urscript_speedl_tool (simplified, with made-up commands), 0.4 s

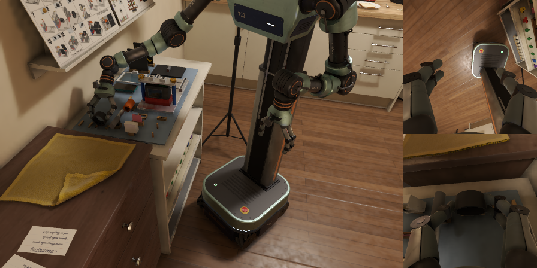R -414 726 994, -9 64 -76, -98 9 20, 49, tips 0 -33 145, 12 32 146, -12 35 147. L 277 663 781, 0 100 0, -65 0 76, 100, tips 0 60 146, 12 -58 147, -12 -58 147. Base. Camera 789, 2 63 77, 100 -2 0

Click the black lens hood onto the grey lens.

right: speedl(in_tool([0.021, -0.042, -0.097, 0.01, 0.04, 0.01]), a=5)
right: rq_move(185)
right: set_thumb([0.000, 0.000, 0.000])
right: set_index([0.000, 0.000, 0.000])
right: set_middle([0.000, 0.000, 0.000])
left: speedl(in_tool([0.000, 0.000, 0.000, 0.00, 0.00, 0.00]), a=5)
left: rq_move(52)
left: set_thumb([0.000, 0.000, 0.000])
left: set_index([0.000, 0.000, 0.000])
left: set_middle([0.000, 0.000, 0.000])
set_base([0.000, 0.000, 0.000])
